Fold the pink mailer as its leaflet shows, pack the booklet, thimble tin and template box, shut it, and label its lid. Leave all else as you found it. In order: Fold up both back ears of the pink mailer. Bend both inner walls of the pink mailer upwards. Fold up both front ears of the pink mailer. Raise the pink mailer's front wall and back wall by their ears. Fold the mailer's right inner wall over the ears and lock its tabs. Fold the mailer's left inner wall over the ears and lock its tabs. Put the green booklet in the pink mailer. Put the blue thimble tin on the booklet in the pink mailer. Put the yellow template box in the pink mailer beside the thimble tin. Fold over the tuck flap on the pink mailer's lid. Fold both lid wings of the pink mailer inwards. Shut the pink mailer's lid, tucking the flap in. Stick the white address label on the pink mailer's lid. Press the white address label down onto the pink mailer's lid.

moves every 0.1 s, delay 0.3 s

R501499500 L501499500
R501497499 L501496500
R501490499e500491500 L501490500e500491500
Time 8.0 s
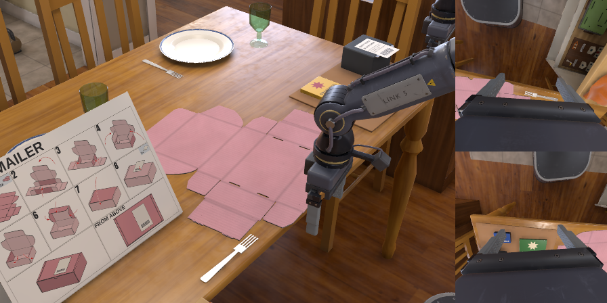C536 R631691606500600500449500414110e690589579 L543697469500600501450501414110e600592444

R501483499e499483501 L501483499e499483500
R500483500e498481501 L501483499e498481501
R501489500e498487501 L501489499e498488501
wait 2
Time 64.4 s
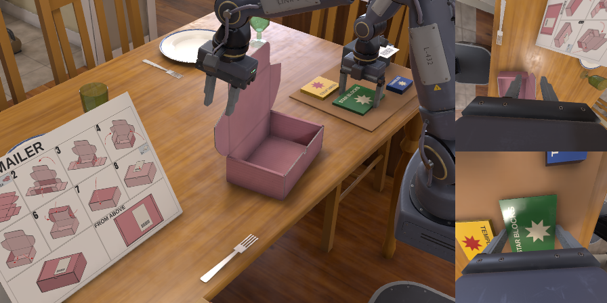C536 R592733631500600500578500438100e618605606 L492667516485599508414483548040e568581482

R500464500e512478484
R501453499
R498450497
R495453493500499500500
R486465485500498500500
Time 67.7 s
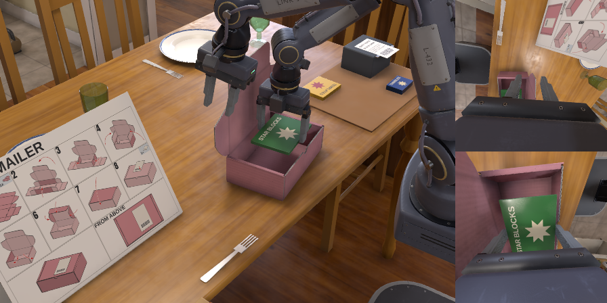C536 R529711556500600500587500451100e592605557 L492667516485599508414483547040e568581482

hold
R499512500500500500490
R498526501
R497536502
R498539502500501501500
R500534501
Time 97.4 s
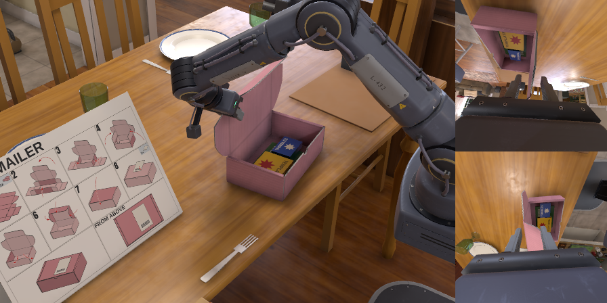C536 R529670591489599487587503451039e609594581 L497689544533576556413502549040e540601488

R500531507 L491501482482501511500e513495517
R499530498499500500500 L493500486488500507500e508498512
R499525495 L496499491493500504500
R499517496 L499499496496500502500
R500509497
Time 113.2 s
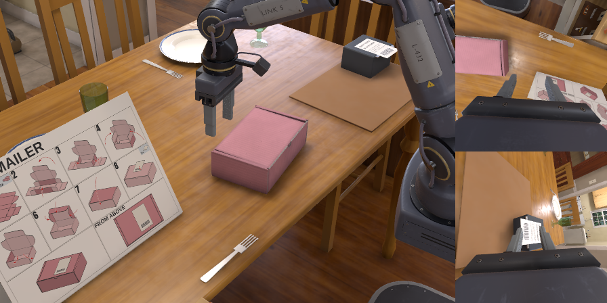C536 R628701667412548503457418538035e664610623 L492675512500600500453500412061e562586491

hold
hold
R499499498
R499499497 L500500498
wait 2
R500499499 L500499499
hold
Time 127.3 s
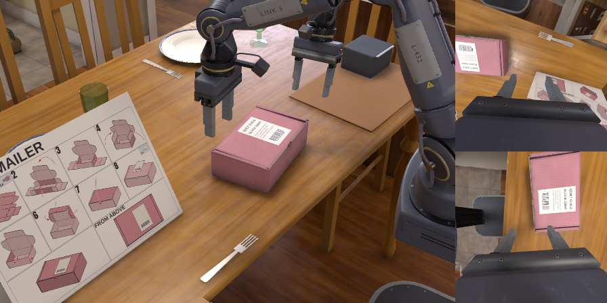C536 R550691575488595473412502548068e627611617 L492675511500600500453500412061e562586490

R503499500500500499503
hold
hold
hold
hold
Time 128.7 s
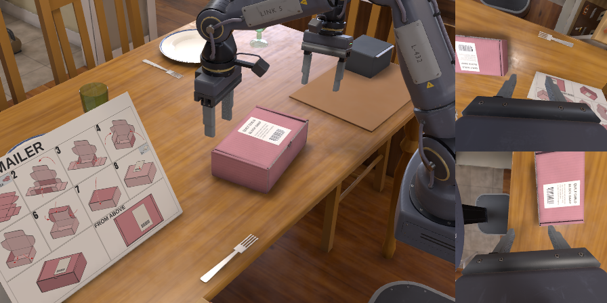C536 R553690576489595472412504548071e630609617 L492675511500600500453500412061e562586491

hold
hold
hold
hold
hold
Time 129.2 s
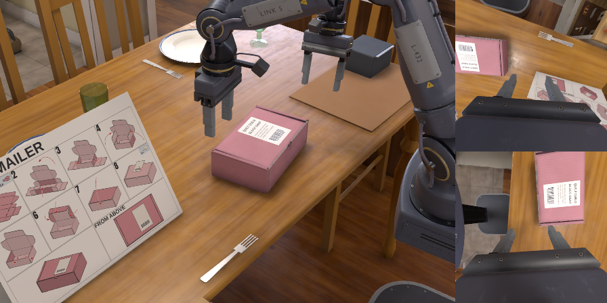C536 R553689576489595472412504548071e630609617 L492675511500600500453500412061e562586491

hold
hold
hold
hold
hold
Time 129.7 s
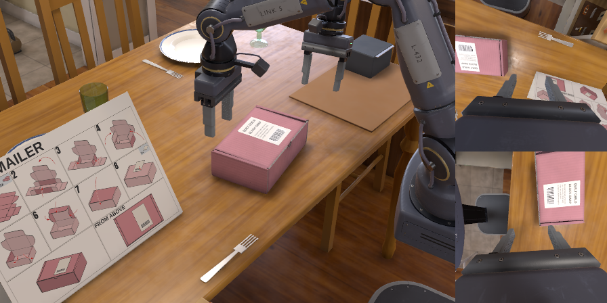C536 R553689576489595472412504548071e630609617 L492675511500600500453500412061e562586491

done
